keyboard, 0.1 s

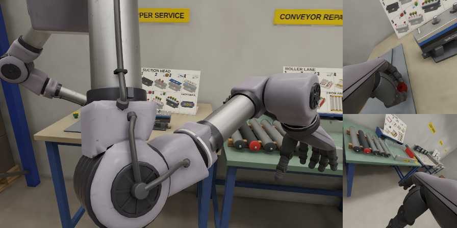R 299 278 418, 0 100 0, 87 0 50, 96, tips 15 -12 123, 26 105 124, 5 106 125, -16 106 122, -40 102 103. L -291 419 978, 0 100 0, 15 0 -99, 20, tips 15 -29 124, 22 -65 125, 5 -63 125, -11 -40 63, -27 -38 57. Base. Camera 444, 1 33 94, 100 -2 0

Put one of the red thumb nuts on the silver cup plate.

L> r3 x15 index 0 2 0 middle 0 1 0
